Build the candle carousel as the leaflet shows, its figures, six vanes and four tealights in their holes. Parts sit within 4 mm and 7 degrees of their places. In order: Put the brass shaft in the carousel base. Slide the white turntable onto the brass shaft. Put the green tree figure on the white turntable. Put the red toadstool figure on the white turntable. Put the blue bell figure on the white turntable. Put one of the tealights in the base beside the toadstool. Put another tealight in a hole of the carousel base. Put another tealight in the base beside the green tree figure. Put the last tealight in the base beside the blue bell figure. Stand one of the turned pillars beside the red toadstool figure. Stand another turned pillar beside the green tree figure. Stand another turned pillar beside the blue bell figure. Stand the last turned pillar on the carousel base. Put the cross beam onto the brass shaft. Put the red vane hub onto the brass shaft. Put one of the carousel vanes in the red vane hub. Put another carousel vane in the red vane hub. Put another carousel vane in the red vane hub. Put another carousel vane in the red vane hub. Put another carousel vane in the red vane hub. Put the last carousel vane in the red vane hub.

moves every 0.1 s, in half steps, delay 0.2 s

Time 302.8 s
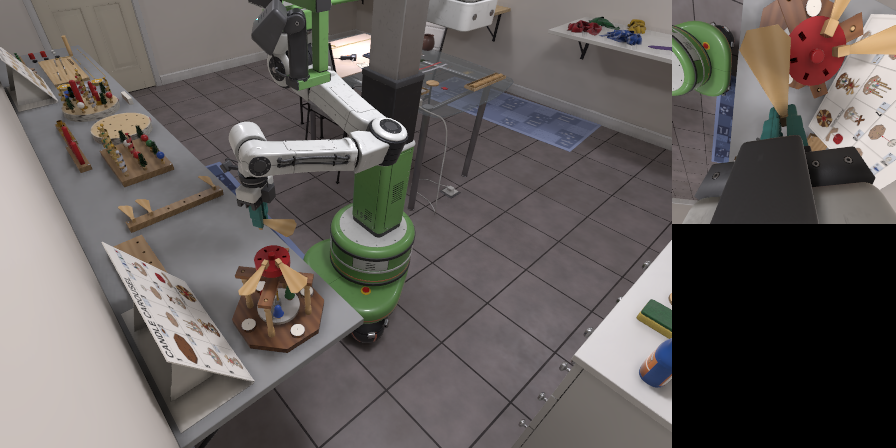C541 R454675439499600501470501405012e527629468

R538514458498466498500e518504522
R522518472500482498500e514506517
R509520485e511506513
R501518494500498500500
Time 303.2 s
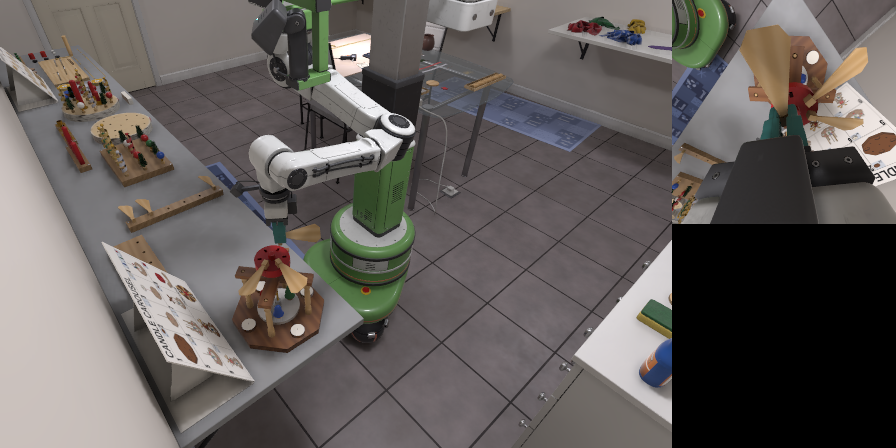C541 R467676426500600500511500401012e531629472

R496514500
R496510502
R496506500
hold
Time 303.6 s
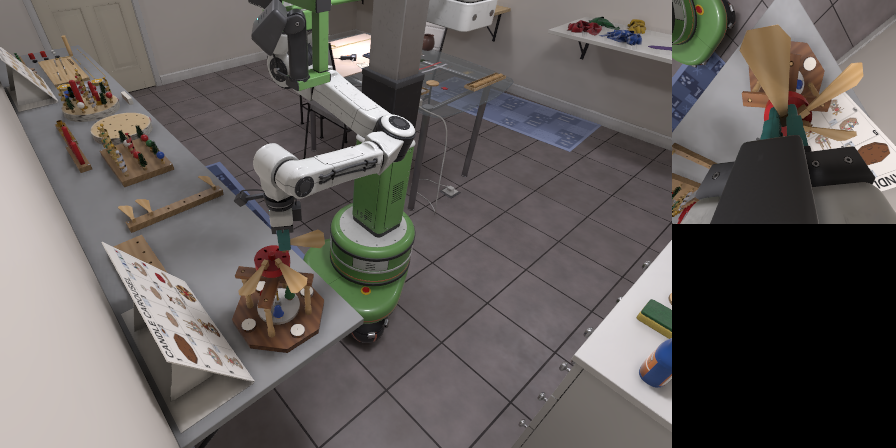C541 R468679424500600500515500401012e531630473

hold
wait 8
R496502500498500500500
R496504500496500502500
R496508500496498502500
